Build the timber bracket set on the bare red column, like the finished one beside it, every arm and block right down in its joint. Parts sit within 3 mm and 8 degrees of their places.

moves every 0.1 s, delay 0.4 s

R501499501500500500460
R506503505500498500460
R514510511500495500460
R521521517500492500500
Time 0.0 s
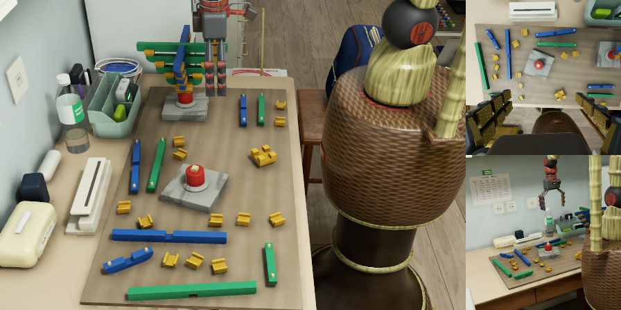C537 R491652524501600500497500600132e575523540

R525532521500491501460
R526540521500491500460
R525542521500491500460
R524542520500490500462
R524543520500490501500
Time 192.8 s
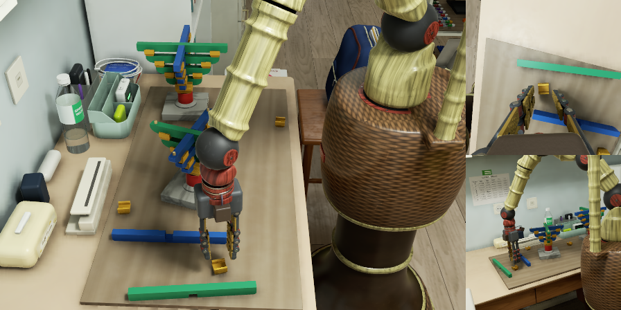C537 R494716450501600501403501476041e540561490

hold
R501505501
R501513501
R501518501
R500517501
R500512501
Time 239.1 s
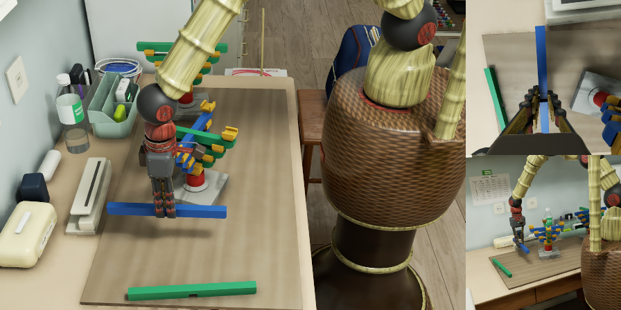C537 R463703474500600501505499600017e529561507

R505447515500489500500
R506456520500485500500
R507466523500482499500
R508476524500481499500
R507482524500482500500
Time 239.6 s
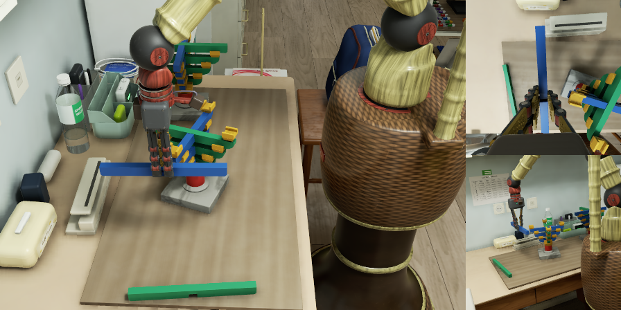C537 R464674475500600501499499600017e540546513

R508486523500482500500
R508489523501481500500
R508491524501481500500
R508493524500482500500
R508495524500482499500
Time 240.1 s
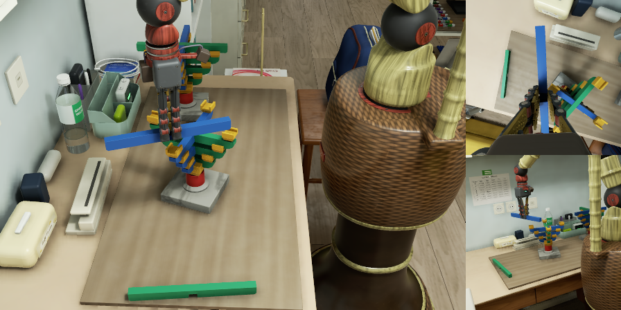C537 R467660487500600499467501594017e549536522

R508497524500481500500
R508498524501481500500
R508499523501482500500
R508501523500482500500
R508503523500482500500
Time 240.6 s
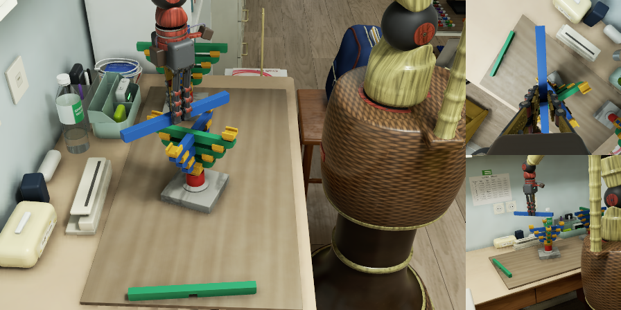C537 R471657499501600499437501578017e554532528

R507504522500483500500
R507506520501484500500
R506509517501487500500
R505510514500490500500
R503513508500494500500
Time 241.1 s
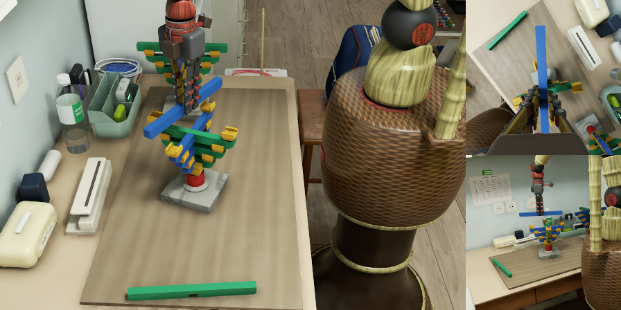C537 R474658510501600499416501555017e558530533

R501514504
R501512501
R501509501
R501505501
R502502501
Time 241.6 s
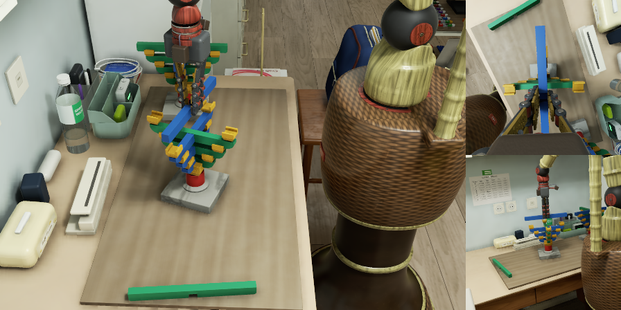C537 R476665517501600500406501535017e557530535

R501500501
R501499501
hold
hold
R501501501
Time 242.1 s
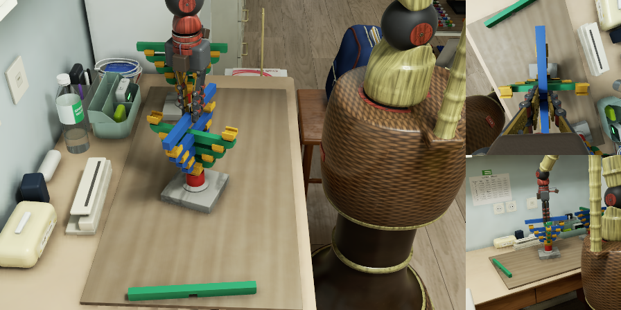C537 R476669517501600500406501535017e554532535

R501504500
R501506500
R501506501
R501506501
R502506502
R502506501
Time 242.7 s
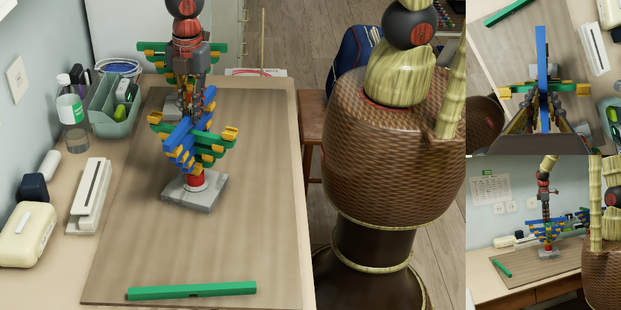C537 R476671517501600500407501535017e554533535

R502505501
R502502501
R502502501
hold
hold
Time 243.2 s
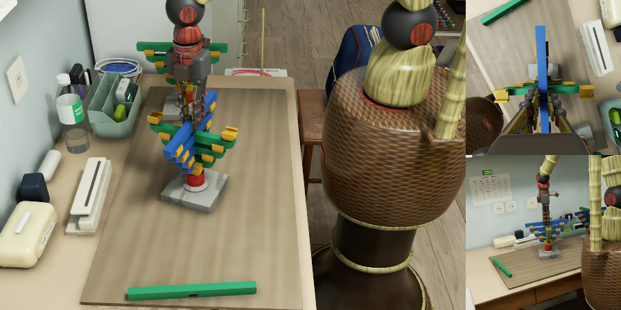C537 R476675517501600500407501535017e552534534

R502502501500500500512
hold
hold
hold
hold
hold
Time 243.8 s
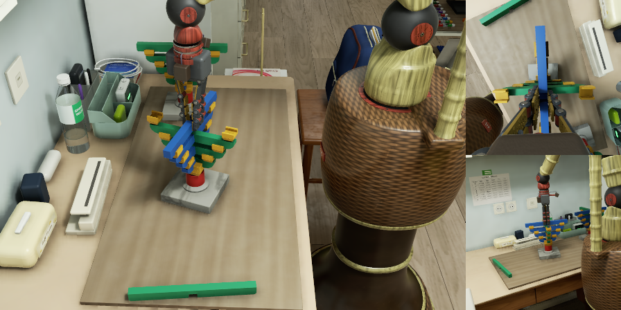C537 R476675517501600500407501535017e551534534

R501492501
R500484501
R502474499
R506467495500502500500
R513471484500507500500
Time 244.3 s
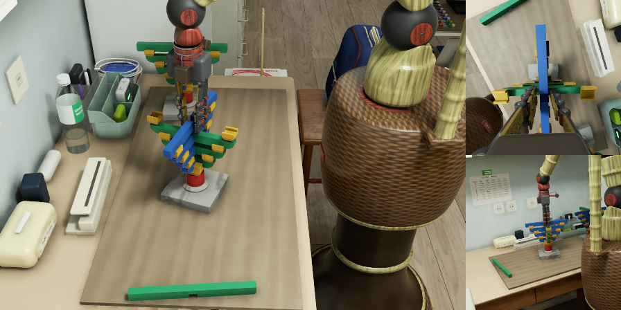C537 R477676517501600500406501535029e551535534

R523483468500514500500
R527499457500518500500
R525509452499519500500
R521517452499519499500
R518521453499519499500
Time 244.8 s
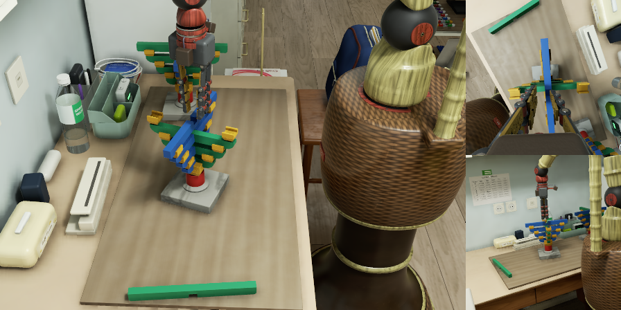C537 R480663512500600500409500542029e559530534

R513525453499519500500
R510527452499519500500
R505528452499519500500
R500530453499519500500
R496531454499518500500
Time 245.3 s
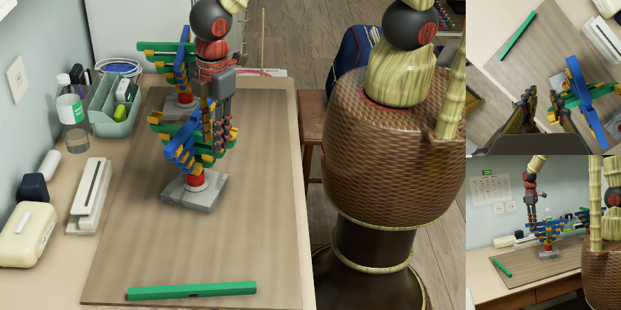C537 R490669489501600501427500568029e561531524

R493532455498518500500
R489533457498517500500
R486534458499517501500
R484535459499516501500
R482536461499515501500
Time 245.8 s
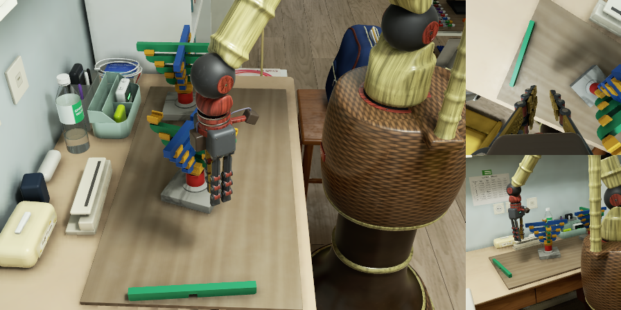C537 R492686462501600502457499590029e552542508

R482535467499513501500
R485532475499510501500
R490526484499507501500
R495520493
R498513499498501501500
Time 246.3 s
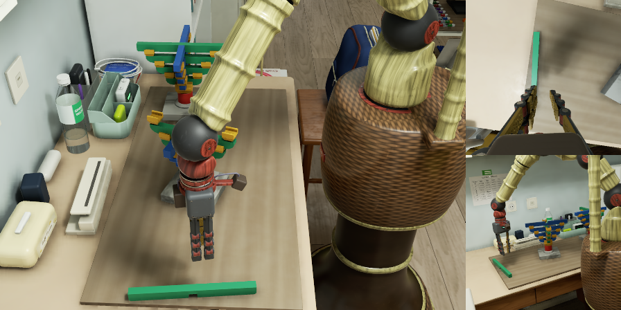C537 R484705440501600502485498599029e541560491

R499507501
R499503501
R500501501500500500500
hold
hold
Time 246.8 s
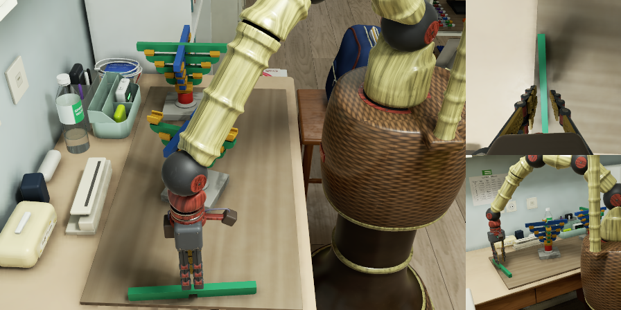C537 R480717433501600501493499600029e536573484

hold
R501505501
R501512501500501500500
R501514502
R501510501
R501507501
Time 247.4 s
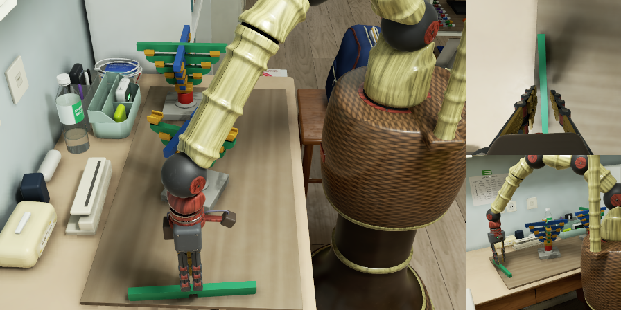C537 R479718433501600501493499600029e535574483

R501504501
hold
hold
hold
R501498501500500500470
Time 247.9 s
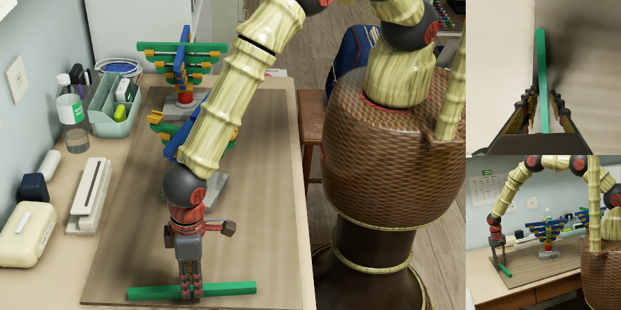C537 R479725434501600501494499600029e533579482

hold
hold
hold
hold
hold
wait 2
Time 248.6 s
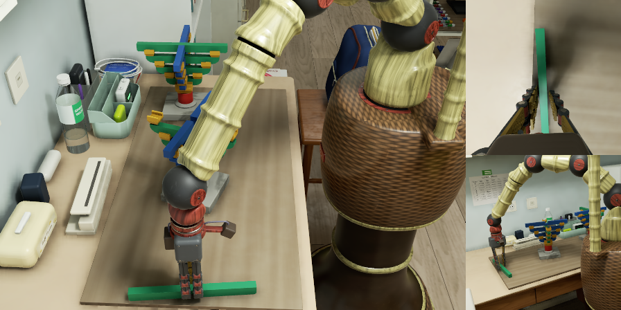C537 R479725434501600501494499600021e533579482

R501494501
R501486501
R501475501
R501465503
R501457508500501500500
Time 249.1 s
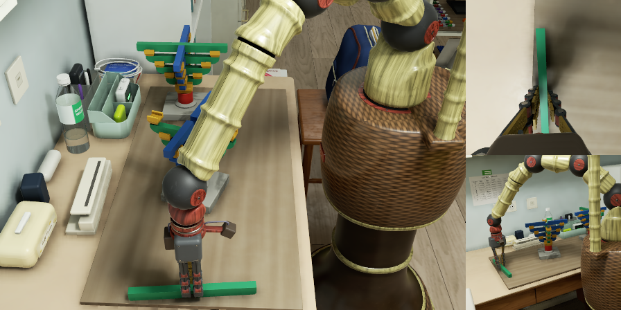C537 R479725434501600501494499600017e533579482

R500451512500502500500
R500449517500502499500
R500450522500503499500
R499452526500504500500
R500454530501504500500
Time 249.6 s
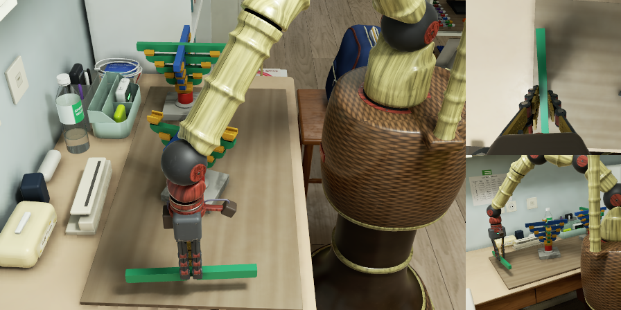C537 R479712435500600501495499600017e537570486

R500456533501504499500
R500459536501505499500
R499461538501506500500
R499463540501506500500
R499464542500506499500
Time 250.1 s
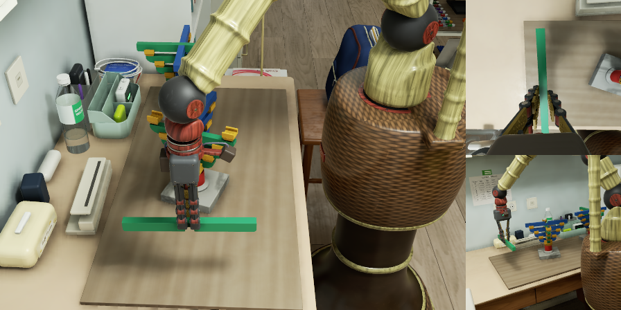C537 R479685448500600500501500600017e544552498

R499467544500506499500
R499469545501506500500
R499472547501507500500
R499474548501507500500
R499477550501507500500
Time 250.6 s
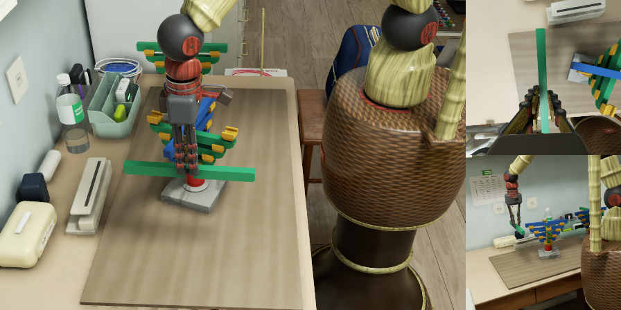C537 R478668466501600500510500599017e552538512

R498481551501507500500
R498485553501508499500
R499492551501507499500
R500501548501506500500
R500510539501506500500
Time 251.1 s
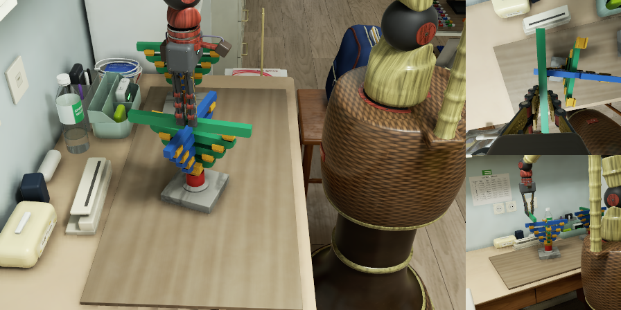C537 R477653492500600500523500597017e560530526

R500518526501504500500
R500522514
R500520506
R501515502
R501511501
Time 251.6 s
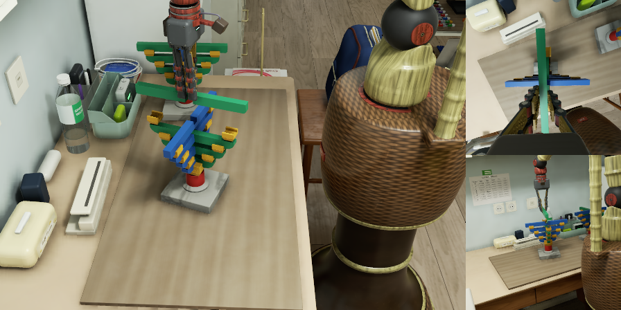C537 R476653515501600500535500594017e563527536

R501507501
R501504501
hold
hold
hold
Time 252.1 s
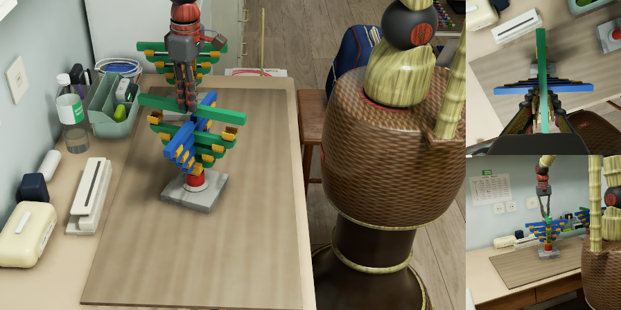C537 R476663517501600501535499594017e558530536

R502501501
R502504501500501500500
R502504501
hold
hold
hold
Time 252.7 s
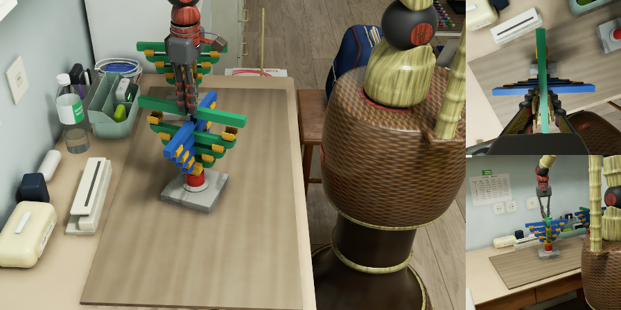C537 R476664517501600500535499594017e557531535

hold
R501500502
R501502501500500499500
R501504501
R501505501
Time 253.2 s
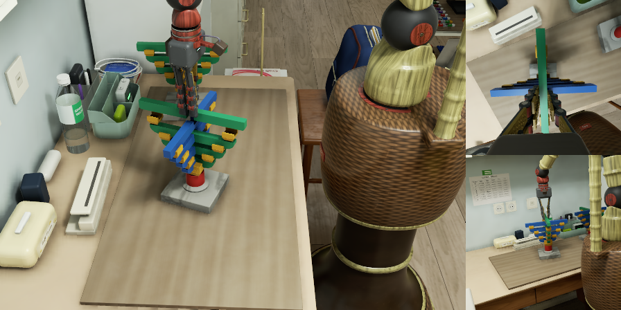C537 R476665517501600501536499593017e557531535

R502505501
R502505501
R502505501
R502506501
R502506502
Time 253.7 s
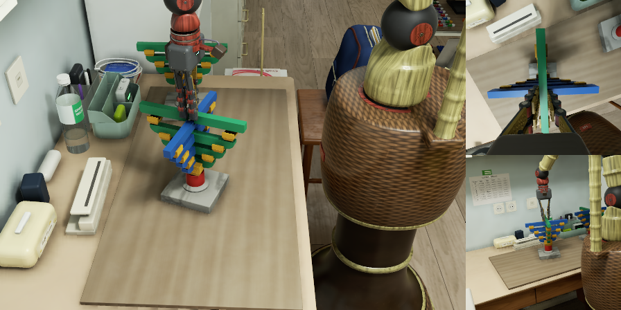C537 R476668517502600501536498593017e555532535

R502502502
R501499502
R501498501
hold
hold
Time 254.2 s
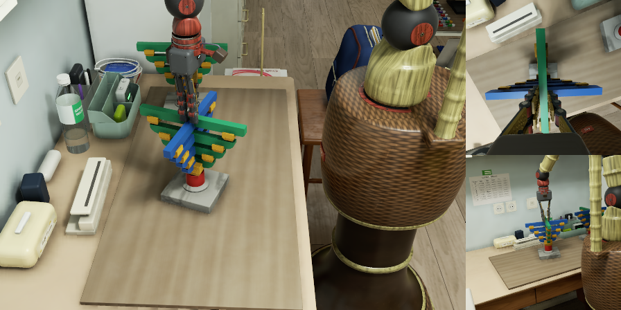C537 R476670517501600500536499593017e554533535

R502498501500500500510
hold
hold
hold
hold
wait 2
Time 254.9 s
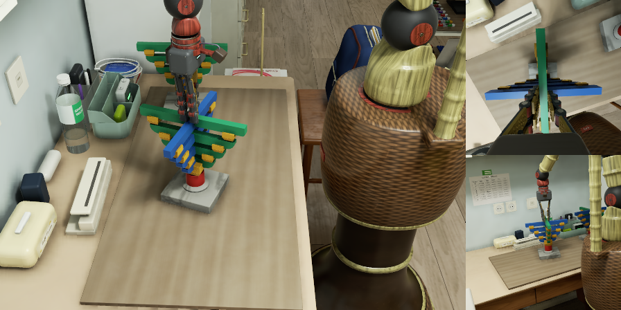C537 R476670517502600501536499593017e554533535

hold
hold
R500494501500499501500
R500489501
R501489501500500501500
R502493502
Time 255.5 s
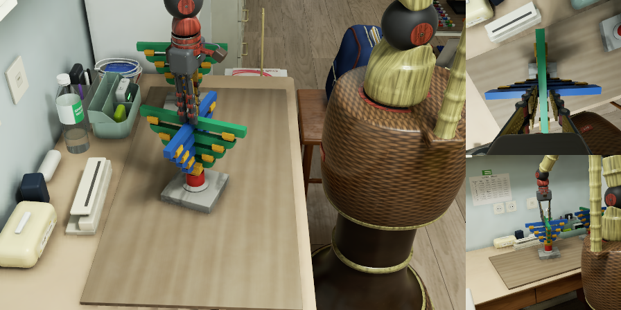C537 R476670517502600501536498593027e554533535

R501496502
hold
hold
hold
R502498501500500500472
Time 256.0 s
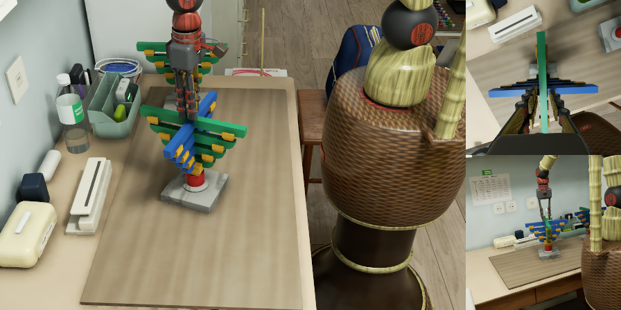C537 R476667517501600501535499594027e556532535

hold
hold
hold
hold
hold
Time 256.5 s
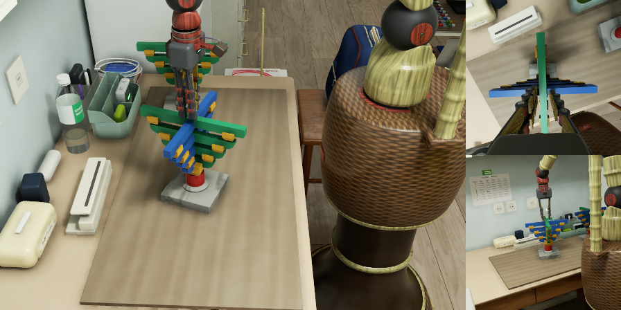C537 R476666517501600501535499594027e556532535

hold
hold
R501499501
R501504501499500501500
R502508501
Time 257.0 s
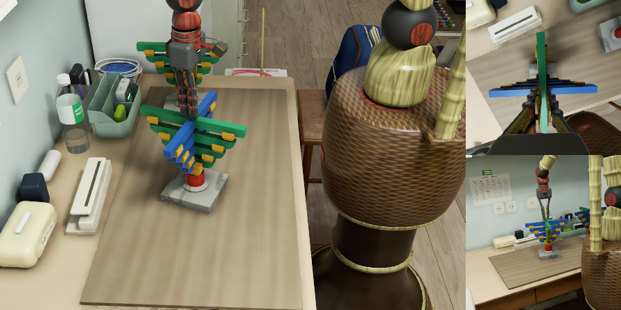C537 R476666517501600501535499594005e556532535

R502509501
R502507501
R502506501
R502509501
R502512502
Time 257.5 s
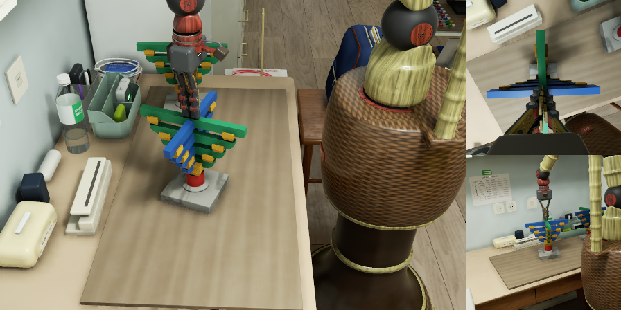C537 R477669517501600500535500594000e555532535

R503515502
R503518502
R504521502
R504522502
R505522502
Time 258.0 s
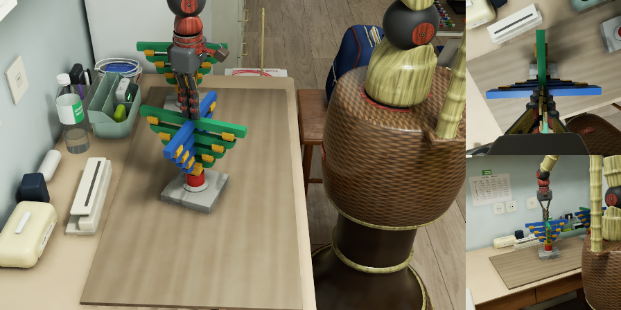C537 R476670517500600500535500594000e554533535

R505522502
hold
hold
R503514502
R502506502
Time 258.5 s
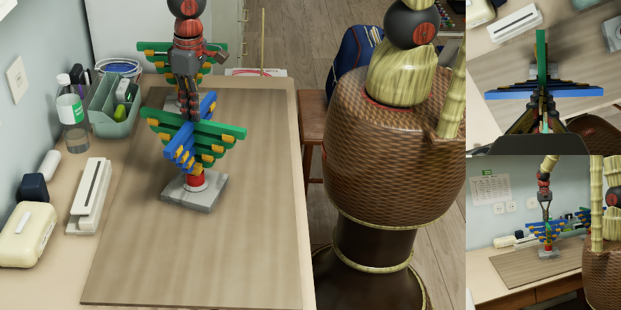C537 R476671517500600500535500594000e553534535

R502497501
R502489501
R502486501
R503488502
hold
R501497501
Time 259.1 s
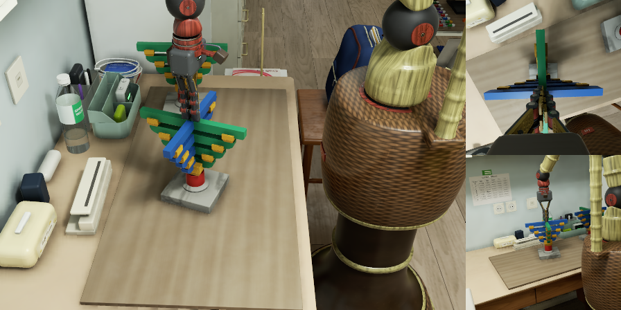C537 R476671517501600500535499594000e554533535

hold
hold
R508497499500499500529
R517495496
R530494491
